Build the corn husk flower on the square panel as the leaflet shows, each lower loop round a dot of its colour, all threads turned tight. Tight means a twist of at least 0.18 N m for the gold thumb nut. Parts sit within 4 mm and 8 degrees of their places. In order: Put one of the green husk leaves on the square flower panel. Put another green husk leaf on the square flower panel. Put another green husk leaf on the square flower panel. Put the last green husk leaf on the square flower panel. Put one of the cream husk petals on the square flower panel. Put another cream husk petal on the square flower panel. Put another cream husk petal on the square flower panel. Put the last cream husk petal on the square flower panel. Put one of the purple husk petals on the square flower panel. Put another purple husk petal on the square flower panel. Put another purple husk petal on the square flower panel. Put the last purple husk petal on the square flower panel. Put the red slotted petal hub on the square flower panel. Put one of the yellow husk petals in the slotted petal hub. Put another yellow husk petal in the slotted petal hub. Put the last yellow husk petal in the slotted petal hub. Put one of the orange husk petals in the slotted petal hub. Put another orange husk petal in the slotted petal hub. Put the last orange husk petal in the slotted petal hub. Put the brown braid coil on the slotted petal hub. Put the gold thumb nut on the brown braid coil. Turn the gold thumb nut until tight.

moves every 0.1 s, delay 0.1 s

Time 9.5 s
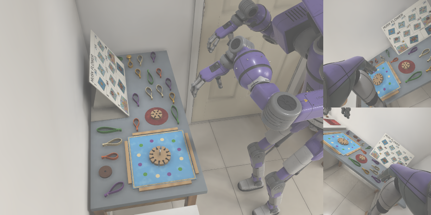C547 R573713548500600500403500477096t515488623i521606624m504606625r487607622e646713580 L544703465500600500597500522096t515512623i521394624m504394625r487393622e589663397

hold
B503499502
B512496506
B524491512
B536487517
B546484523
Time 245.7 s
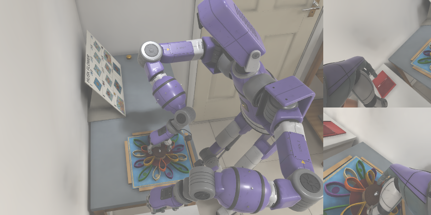C547 R495762429499600501401499484041t515508624i515585626m507543570r490541561e486680490 L499721347499600499600501492040t515492624i515415625m506457574r490459566e596687344

R500489500m500501502e501489501
R500482501
R500477502t500502500i500498500m500500501r500500501
R498479508500503500500t500508500i500492500
R495484518500508500500t500502500i500496500
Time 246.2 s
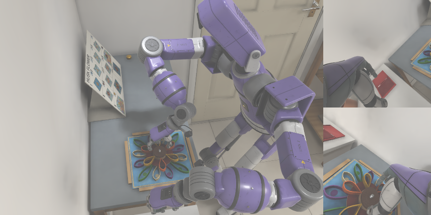C547 R495755429499600501401499484041t515508624i515585626m507544574r490540565e486674491 L499721347499600499600501492040t515492624i515415625m506457574r490459566e596687344

R489491536500516500500t500505500i500496500m500500499r500500499
R485499551500522500500t501500500i500498500m499500500r501500500
R483503560500526500500t500503500i500495500
R483503562500527500500t500504500i500495500m500500501r500500501e499501544
R484503561501527500500i500496500
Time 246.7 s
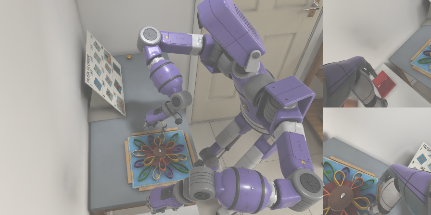C547 R489751450499600500401499516032t515514624i515578626m506544574r490540566e485672507 L499721347499600499600501492040t515492624i515415625m506457574r490459566e596687344

R484503561501527500500t500504500
R483503562501527500500i500496500
R483503562501526500500t500507499i500492499m500500497r500500498
R483503561501525500500t500501500i500499500m499500500r500500499e517506551
R483503561500523500500i500502500m500500501e522504549
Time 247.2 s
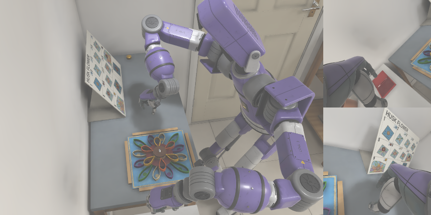C547 R481752483500600501421499561023t515520624i515571626m506544574r490540566e488675535 L499721348499600499600501492040t515492624i515415625m506457574r490459566e596687344

R483504562500522500500m500500502r500500501e527508551
R483504560501520500500t500499500e528512545
R483505561501520500500e531520545
R483503561501518501500
R484504560501516500500
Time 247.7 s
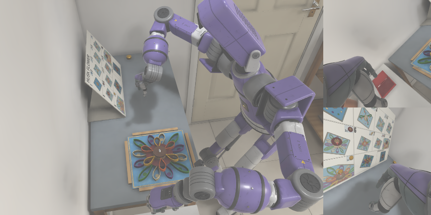C547 R472754517500600500452500588024t515520624i515573626m506544575r490540566e504681562 L499720347499600499600501492040t515492624i515415625m506457574r490459566e596687344

R483504561500515500500
R483505561500514501500
R483505562501513501500
R483504561501511501500
R483504560501510501500
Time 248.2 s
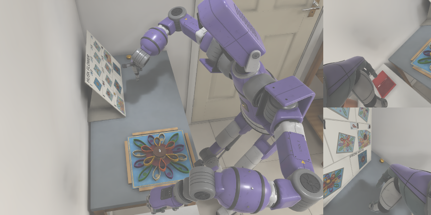C547 R463757550501600500478500598024t515520624i515573626m506544575r490540566e520689576 L499721347499600499600501492040t515492624i515415625m506457574r490459566e596687344

R483505560501509500500
R482505560500508500500
R482505561500509501500
R482505561501509501500
R482505558501508501500
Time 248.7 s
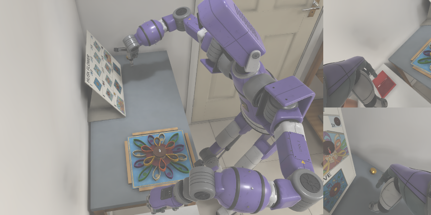C547 R454760584501600499496501600024t515520624i515573626m506544575r490540566e525691578 L499721347499600499600501492040t515492624i515415625m506457574r490459566e596687344

R483505556501508501500
R487507542501506501500
R490509527501505501500
R493506512
hold
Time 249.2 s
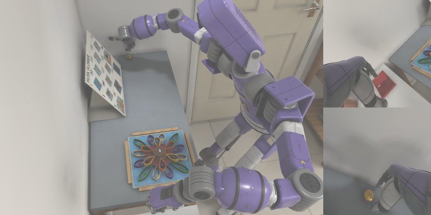C547 R448763610501600499510501599024t515520624i515573626m506544575r490540566e515690573 L499721348499600499600501492040t515492624i515415625m506457574r490459566e596687344

R499501500
hold
R500502499
R499509498
R500517498t500503500i500497500
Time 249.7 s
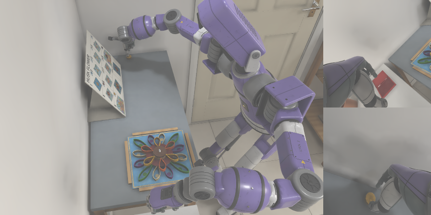C547 R447764610500600500511500599024t515520624i515573626m506544575r490540566e514690572 L499721347499600499600501492040t515492624i515415625m506457574r490459566e596687344

R500519498t500505500i500495500
R500517500t500505500i500495500
R499510500t500504500i500494500
R500503500t500504500i500494500
Rt500501500i500497500
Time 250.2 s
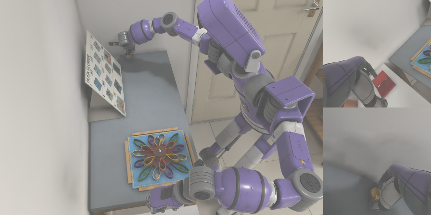C547 R447772610500600500511500599017t515524624i515569626m506544575r490540566e511692569 L499721347499600499600501492040t515492624i515415625m506457574r490459566e596687344

Rt500503499i500495498m500500499r500500499
Rt501507498i501491497m500500497r500500497
R500502499t501508498
R500499499m500500497r500500497
R501489497500498500500m500500497r500500497
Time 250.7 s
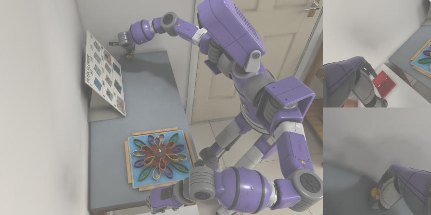C547 R447772610500600500511500599015t515525624i515566625m506544572r490541564e511692569 L499721347499600499600501492040t515492624i515415625m506457574r490459566e596687344

R502478492500495500500t500508499m500500497
R506480477499485500500m500500497r500500497
R510487463500474500500
R513491455500468500500m500500497r500501497
R513493452500466500500
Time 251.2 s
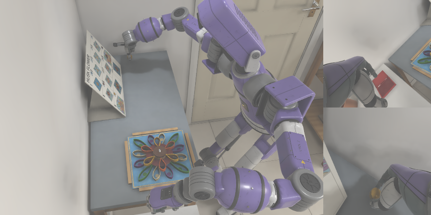C547 R449765601500600501489499599015t515525624i515566625m506544568r490541560e523690578 L499721347499600499600501492040t515492624i515415625m506457574r490459566e596687344

R513495451499466500500t501508498m500500497r500501498
R513496452499467500500
R513496451499466500500m500501497r500501498
R514496449499466499500
R515495445499466499500e517499504
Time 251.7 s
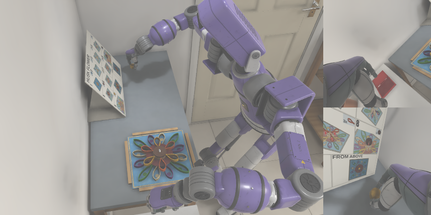C547 R457761572499600501428499569015t515525624i515566625m506544564r490542556e540691584 L499721347499600499600501492040t515492624i515415625m506457574r490459566e596687344

R515495442499466500500e512501503
R515496440499467500500e506500502
R517496438499467499500e499499500
R517496437499468499500e492498498
R516496436499469499500e485498497
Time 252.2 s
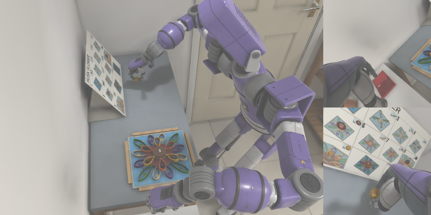C547 R464759544500600500402500521015t515525624i515566625m506545563r490543556e545691586 L499721347499600499600501492040t515492624i515415625m506457574r490459566e596686344

R516497436499470499500e479499494
R516496436499471499500e473499492
R516496437499472499500e468499488
R516496438499474499500
R517496437499474499500
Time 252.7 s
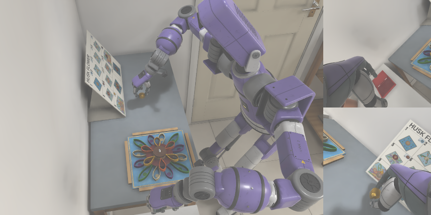C547 R473756506501600500407501462015t515525624i515566625m506545563r490543556e532690582 L499721348499600499600501492040t515492624i515415625m506457574r490459566e596687344

R517496438500476500500
R518496438500478500500
R518496439499480500500
R518496440499482500500e456495456
R518495438499483500500e457494449
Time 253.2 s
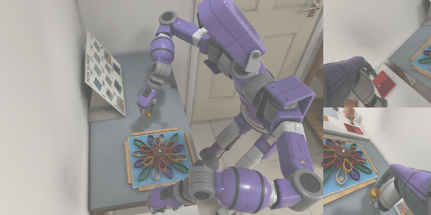C547 R483754472501600500431501428015t515525624i515566625m506545563r490543556e508689566 L499721348499600499600501492040t515492624i515415625m506457574r490459566e596686344

R517495439499484501500
R519496439499485501500
R519496439499485501500
R517498444499486501500e480496445
R514505456499488500500e487499457
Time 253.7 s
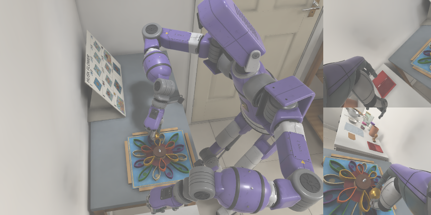C547 R491752442500600500452500412015t515525624i515566625m506545563r490543556e488688537 L499721347499600499600501492040t515492624i515415625m506457574r490459566e596687344

R509510472499491500500
R503508487
R500504497
hold
R500500501500500500500
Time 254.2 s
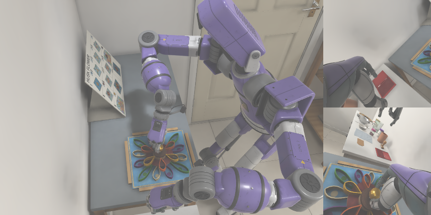C547 R496755429499600499465499406015t515525624i515566625m506545563r490543556e484689523 L499721348499600499600501492040t515492624i515415625m506457574r490459566e596687344

hold
R500500500
R500502500501500499500
R499504499501500497500
R499504499
R500504500
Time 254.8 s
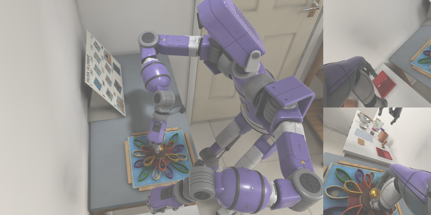C547 R495756428502600500465501406015t515525624i515566625m506545563r490543556e484689522 L499721347499600499600501492040t515492624i515415625m506457574r490459566e596687344

R500503500
R500503500
R500504500
R500504500
R500503500
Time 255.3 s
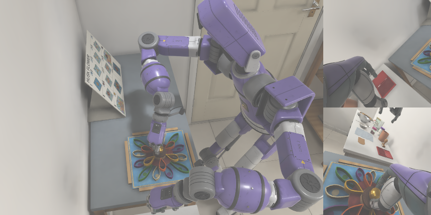C547 R496758428502600500465501406015t515525624i515566625m506545563r490543556e484690522 L499721347499600499600501492040t515492624i515415625m506457574r490459566e596687344

hold
R500501500
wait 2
R500501500501511500500
R500501500501524500500
R499501500500538500500
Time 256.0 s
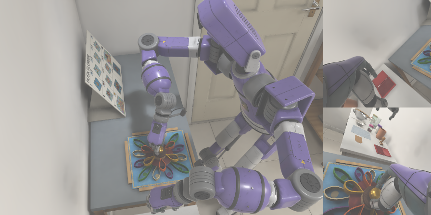C547 R496759428502600501455502411015t515526624i515566625m506545563r490543556e484691521 L499721348499600499600501492040t515492624i515415625m506457574r490459566e596687344

R499501500500549500500
R499501500500554500500
R500501500500556501500e504516450
R500501501501554501500e506502447
R500502500501554500500e507485447
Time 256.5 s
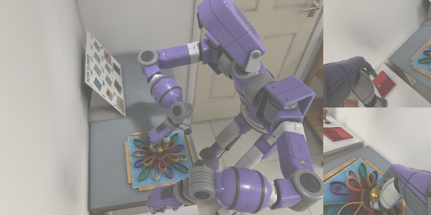C547 R495759428502600498402502483015t514525624i515566625m506545563r490543556e484700503 L499720347499600499600501492040t515492624i515415625m506457574r490459566e596687344

R500501500501554500500t503509498i501493499r500501500e509476450
R501501501501555501500e512471453
R501501501501554501500e514471459
R500501500501554500500e515471466
R500501500500555499500e512487475
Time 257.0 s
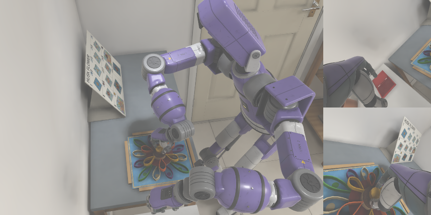C547 R495759429500600497425501567015t515526624i516567625m506545563r490543556e489688478 L499721347499600499600501492040t515492624i515415625m506457574r490459566e596687344

R500500500500555500500
R500501500500554500500
R500501500500554499500
R500501500500555499500
R500501500500553500500e494508512
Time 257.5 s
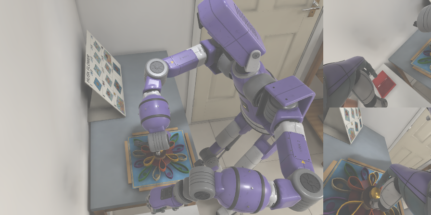C547 R496759429498600499527501596015t515526624i516567625m506545563r490543556e492689472 L499721347499600499600501492040t515492624i515415625m506457574r490459566e596687344

R500501500500554500500
R500501500499553500500
R500501500499554500500
R500501500499554499500
R499501500499554499500
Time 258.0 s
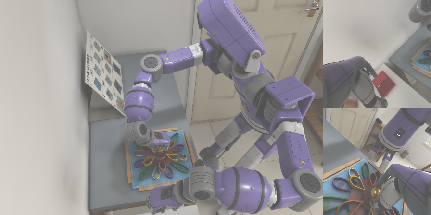C547 R496759429497600501593502537015t515526624i516567625m506545563r490543556e488693484 L499721347499600499600501492040t515492624i515415625m506457574r490459566e596687344

R499501500499554500500
R499501500500554500500
R499501500499554500500
R499501500499554500500
R499501500499552500500
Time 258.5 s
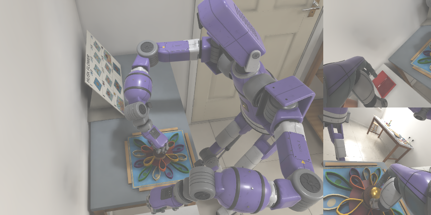C547 R496759429500600503574502433015t516526624i516567625m506545563r490543556e483692509 L499721347499600499600501492040t515492624i515415625m506457574r490459566e596687344

R500501500499543500500e502471520
R500501500499531500500
R500501500499517500500
hold
hold
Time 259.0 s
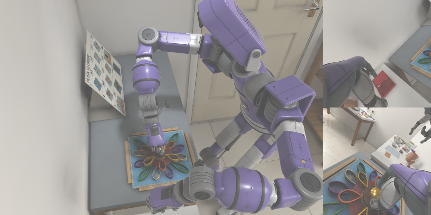C547 R496759428502600502525501403015t516526624i516567625m506545563r490543556e484680518 L499721347499600499600501492040t515492624i515415625m506457574r490459566e596686344

hold
R500500500t500504499i500496499
R500500500500498501500t500501500i500499500
R500500500499491501500t500499500i500501500
R500501501498482501500t500498500i500502500
R499501501499471501500t500498500i500502500
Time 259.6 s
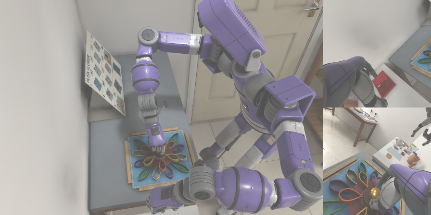C547 R496759428501600501530501405017t516524624i516567626m506545563r490543556e484681518 L499721347499600499600501492040t515492624i515415625m506457574r490459566e596686344

R499501500500463501500t500497500i501503500
R501500500500460500500t500498500i501503500
R501500500500460499500
R500500499500468500500t500499500i500503500m500499505r500498504
R500500499500476500500t499502501i499497500m500499512r500497511
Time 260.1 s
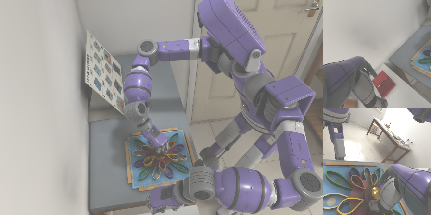C547 R496759429500600500581500442022t516522624i516572626m506545563r490543556e483692510 L499721347499600499600501492040t515492624i515415625m506457574r490459566e596686344

R500500500500488500500t499504501i499495500r500497510
R500500500500496500500
Rt500506500i500494500
Rt500502499i500498499
Rt501507498i501493498m500500499r500500499
Rt501513497i501488497m500500497r500500497
Rt501516496i502485496
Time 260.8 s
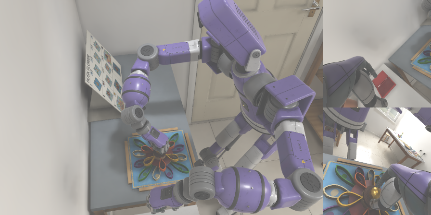C547 R496759429501600500592499461017t515525625i515569625m507544574r490540566e484693504 L499721347499600499600501492040t515492624i515415625m506457574r490459566e596686344

R500500500500501500500m500500497r500500497
R500500500500509500500m500500497r500500497
R500500500500518500500m500500497
R499500501500528501500m500500497r500500497
R499500500500536500500
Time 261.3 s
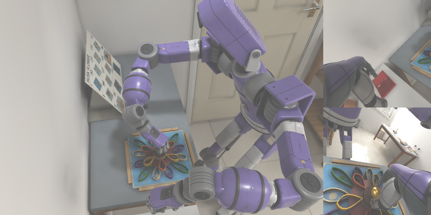C547 R496759429500600500588500453015t514526624i516568625m507544570r490540562e484693508 L499721347499600499600501492040t515492624i515415625m506457574r490459566e596686344

R500500500500540500500m500500497r500501497
R500500501500540500500e501474519
R500500500499532500500t503515496m500500497r500501498
R500499500499523500500
R500499500499513499500m500501497r500501498
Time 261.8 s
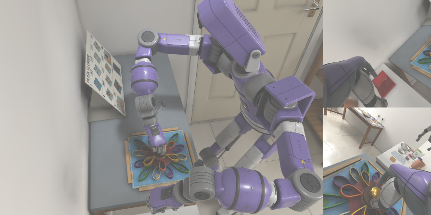C547 R495759429500600500536500407015t514526624i516567625m507544566r490541558e484683518 L499721347499600499600501492040t515492624i515415625m506457574r490459566e596687344

Rt503510498i501490498
Rt503506499i500494499r500502499
Rm500500501r500501501
Rt501505499i500495499r500500501
Rt500502500i500498500m500500501r500499500
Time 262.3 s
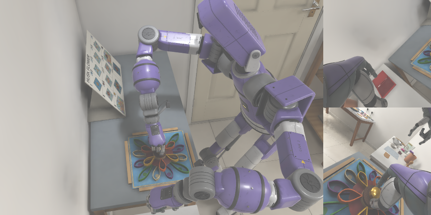C547 R496759429500600499525499403016t515526624i515568626m507545563r490543556e484680519 L499721347499600499600501492040t515492624i515415625m506457574r490459566e596686344

R500500500501499501500t499500500i501500500m500500499
R500500500501492501500t500499500i501501500
R500501500500482500500t500498500i501502500
R500501500500472500500t500498500i500502500
R500500500500463500500t500496500i500504500m500500502r500499501
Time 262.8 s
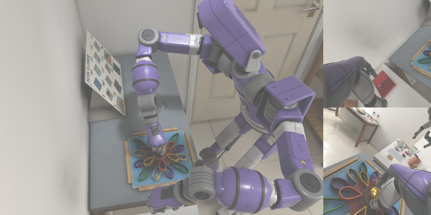C547 R496759429500600500537500407019t515524625i516570626m507545563r490542556e484683518 L499721347499600499600501492040t515492624i515415625m506457574r490459566e596686344

R500500500500460500500i499503500m500499506r500499505
R501500499500460499500r500499506
R501500499500468500500m500500506r500500507
R500500500500476500500t500505500i499496500m499500507r500499506
R499500500501487500500t500507500i500494500
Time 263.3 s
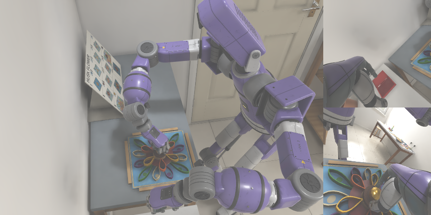C547 R496759428500600499587499451024t515520625i515573626m507544569r490541562e483693507 L499721347499600499600501492040t515492624i515415625m506457574r490459566e596686344

Ri500493500
R500501500500500501500t500505500i500493500m500500501
Rt500502499i500497499
Rt501507498i501492498m500500499r500500499
Rt501513496i502487496m500500497r500500497
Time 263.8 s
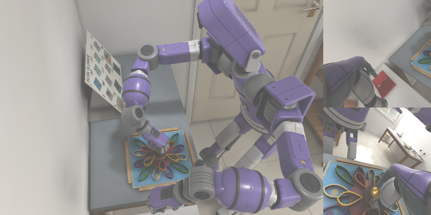C547 R496759428500600500592500461015t515526625i515568626m506543574r490540566e484693504 L499721347499600499600501492040t515492624i515415625m506457574r490459566e596686344

R500500500t501515496i502485496
R500500500500501500500m500500497r500500497
R500500500500508500500i502485496m500500497r500500497
R500500500500518500500m500500497
R500500500500529500500m500500497r500500497
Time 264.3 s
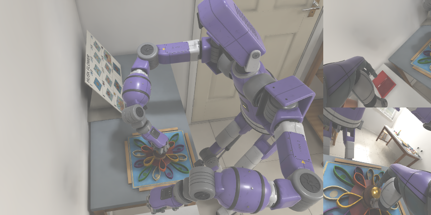C547 R496759428500600500589500454014t514527624i515567625m506544570r490540562e483693505 L499721347499600499600501492040t515492624i515415625m506457574r490459566e596686344

R500500500500537500500
R500500501500540500500t502515496m500500497r500501497
R500500501500539500500e501474518
R500500500499532500500m500500497r500501498
R500499500499523500500
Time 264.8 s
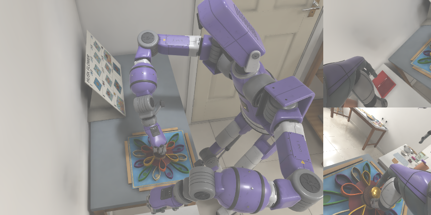C547 R496759429500600500540500408014t514527624i516567626m506544566r490541558e484685518 L499721347500600499600500492040t515492624i515415625m506457574r490459566e596687344

R500499500500513499500t503514497m500501498r500501499
R500500500500504499500
hold
Rt503515496m500501499r500501499
Rt502511497i501489497m500500499
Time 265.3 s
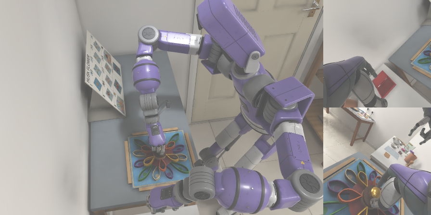C547 R496759429500600499525499403014t514527624i516567626m506545564r490542557e484679518 L499721347499600499600501492040t515492624i515415625m506457574r490459566e596687344

R500499500t500504499i500496499m500499500
R500499500500499500500t500499500i500501500m500499501r500499501
R500500500500492501500t500499500i500501500m500500501
R500500500500483501500t500498500i500502500
R500500500500472500500t500498500i501502500
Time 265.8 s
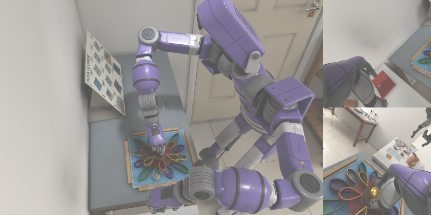C547 R496759429499600500533500406017t515525624i515569626m506544564r490542557e484680518 L499721347499600499600501492040t515492624i515415625m506457574r490459566e596687344

R500501500501463499500t500494500i501505500m500500501r500500501
R500501500500460500500t500495500i500504500m500499505r500499505
R501500499500460500500t500497500m500500506r500499505
R501500499500467500500m500500506r500499506
R500500500500476500500t500504500i499497500m500500506r500500505
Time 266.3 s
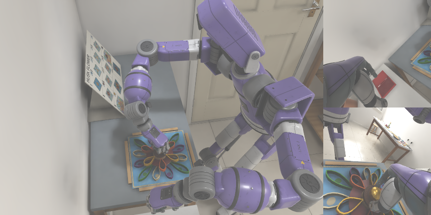C547 R496759429500600500585500447024t515520624i515574626m506544569r490541561e483692510 L499721347499600499600501492040t515492624i515415625m506457574r490459566e596687344

R500500500500487500500t501506500i500494500r500500504
R500500500
Rt500505500i500494500
Rt500499500i500494500m500500501
Rt500503499i500495499
Rt501509498i501490497m500500498r500500498
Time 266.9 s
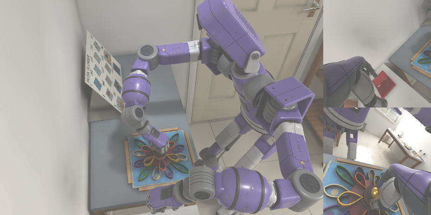C547 R496759429501600499592499462017t515524625i515568626m506544574r490540566e483693504 L499721347499600499600501492040t515492624i515415625m506457574r490459566e596687344

Rt501514497i502488496m500500497r500500497
R499500500500502500500t501510498i502490497
R500500500500509500500t500511498i501490498m500500497r500500497
R500500500500517500500i501489498m500500497r500500497
R500500500500528500500i501489497m500500497e500490522
R499500500500537500500t502511497m500500497r500500497
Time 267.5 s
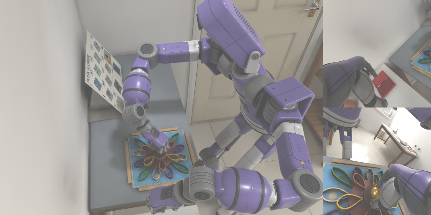C547 R496759429500600500586500450015t514526624i515567626m506544570r490541562e483693508 L499721347499600499600501492040t515492624i515415625m506457574r490459566e596687344

R499500500500540500500t502512497i501488497m500500497
R500501500500539500500t503514497i502487497m500500497r500501497
R500500500499532500500t503515496i502486496m500500497
R501499500499523500500m500500497r500501498
R501500500500513499500m500501498r500501498
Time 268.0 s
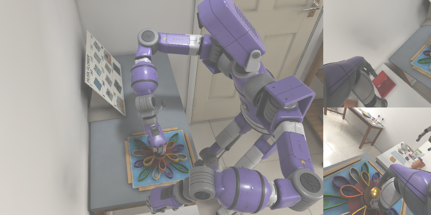C547 R496759429499600500536500407015t514526624i516566626m507544565r490541558e484682518 L499721348499600499600501492040t515492624i515415625m506457574r490459566e596687344

hold
hold
hold
R500499500t502508498i501493498
R500499500500499500500t500499500i500499500
R500500500500492501500i500501500
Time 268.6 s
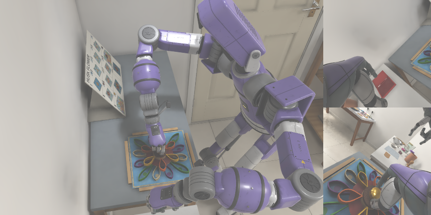C547 R496759429500600500525500403015t514526624i516566625m507545563r490542556e484678518 L499721347499600499600501492040t515492624i515415625m506457574r490459566e596687344

R499500501500482501500t500499500i500501500
R499500501500472500500t500499500i500502500
R500501500500464499500t499497500i500502500
R501501500500459500500t500496500i500505500m500499504r500499504
R501500500500460500500m500499507r500499505
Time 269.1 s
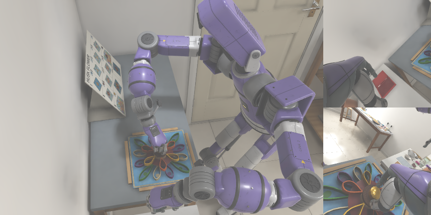C547 R496759429500600500560500420020t514523624i516570626m507545563r490542556e483688516 L499721348499600499600501492040t515492624i515415625m506457574r490459566e596687344

R500499499500467500500t501498500m500498507r500499505
R500500499500477500500t501504500i499496500m500500508r500499507
R500500500500487500500t501505500i500494499
Rt500505500
Rt500504500i500494500
